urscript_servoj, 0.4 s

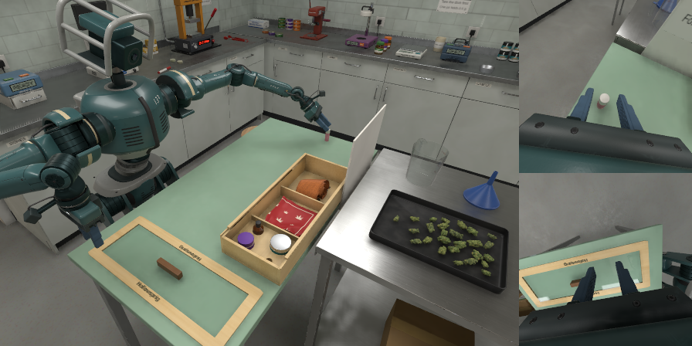R joints 115 85 -99 125 -79 102 -48, 327 -357 170, 0 0 -100, -100 0 0, 36. L joints 64 89 -80 67 -71 28 -16, 487 708 78, 73 19 -66, 26 -97 1, 43. Torso joints 401. Base. Camera 971 -550 763, -46 66 -59, 82 57 0
servoj([2.0048, 1.4835, -1.7220, 2.1882, -1.3734, 1.7737, -0.8449]) # right
rq_move(170) # right
servoj([1.1239, 1.5515, -1.3954, 1.1705, -1.2429, 0.4854, -0.2853]) # left
rq_move(156) # left
set_torso([0.401])
set_base([0.000, 0.000, 0.0000])

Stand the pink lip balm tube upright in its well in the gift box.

servoj([1.0740, 1.5255, -1.4235, 1.1467, -1.1809, 0.4139, -0.3224]) # left
